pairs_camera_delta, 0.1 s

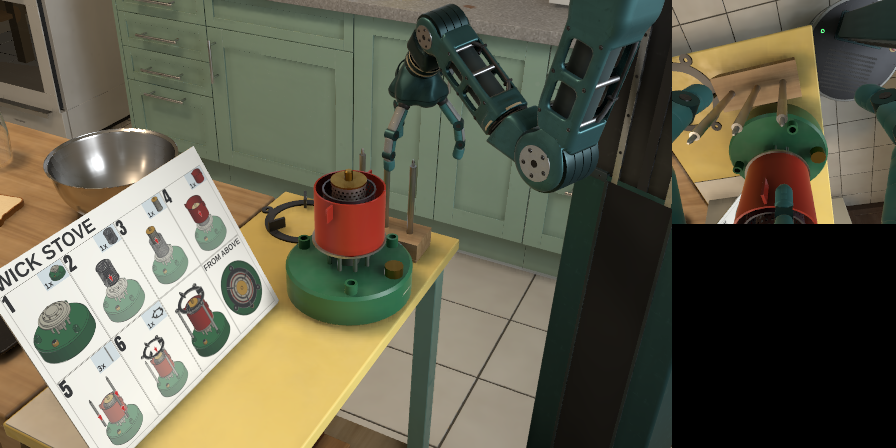R 138 -133 1341, 0 85 53, 33 50 -80, 130, tips 0 -73 152, 63 37 153, -63 37 153. Base. Camera 817, -1 -85 -53

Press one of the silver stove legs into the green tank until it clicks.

position x=-1 y=+9 z=+7 rotation rx=+0.1 ry=-0.1 rz=-0.1 grip=-2 thumb thumb_x=+0 thumb_y=+3 thumb_z=+0 index index_x=-1 index_y=-1 index_z=+0 middle middle_x=+2 middle_y=-1 middle_z=+0 | base forward=+0 left=+0 turn_left=+0.0
